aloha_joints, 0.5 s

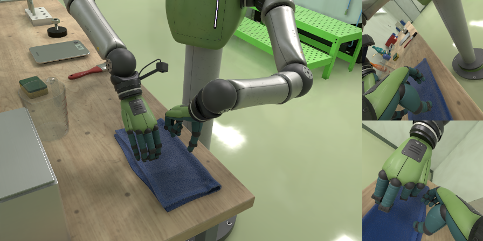R joints 97 15 -116 77 95 -30 18, 625 52 961, -3 7 -100, 68 73 3, 54, tips 15 12 124, 21 81 126, 4 81 125, -12 82 122, -28 84 109. L joints 59 25 -47 71 93 -100 -89, 561 121 962, 6 -9 -99, 59 81 -3, 54, tips 15 -12 125, 24 -81 126, 6 -81 125, -10 -40 66, -21 -39 59. Camera 1219 337 1511, -77 -26 -58, -36 93 5
[1.029, 0.442, -0.825, 1.232, 1.631, -1.741, -1.561, 0.57, 0.015, -0.012, 0.125, 0.024, -0.081, 0.126, 0.006, -0.081, 0.125, -0.010, -0.040, 0.066, -0.021, -0.039, 0.059, 1.685, 0.264, -2.025, 1.346, 1.651, -0.516, 0.315, 0.56, 0.015, 0.012, 0.124, 0.021, 0.081, 0.126, 0.004, 0.081, 0.125, -0.012, 0.082, 0.122, -0.028, 0.084, 0.109]

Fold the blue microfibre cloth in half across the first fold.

[1.036, 0.426, -0.842, 1.217, 1.627, -1.764, -1.601, 0.57, 0.015, -0.012, 0.125, 0.023, -0.081, 0.125, 0.007, -0.082, 0.125, -0.010, -0.040, 0.066, -0.021, -0.040, 0.059, 1.637, 0.259, -1.974, 1.280, 1.747, -0.548, 0.132, 0.56, 0.015, 0.012, 0.125, 0.021, 0.081, 0.126, 0.004, 0.082, 0.125, -0.013, 0.082, 0.122, -0.027, 0.084, 0.109]
